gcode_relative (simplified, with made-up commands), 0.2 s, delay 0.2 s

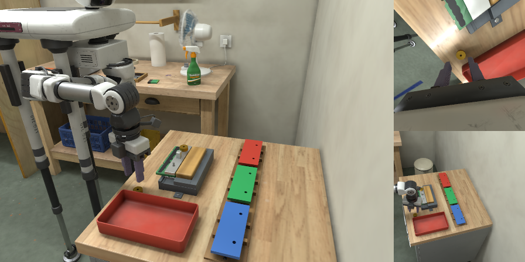R 544 -421 68, 1 1 -100, 94 -34 0, 40. Base. Camera 923 -956 522, -30 84 -46, 94 33 -2

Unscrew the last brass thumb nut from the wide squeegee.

G91 G1 X2.7 Y5.9 Z10.1 A0.0 B0.0 C-17.4 S40.2
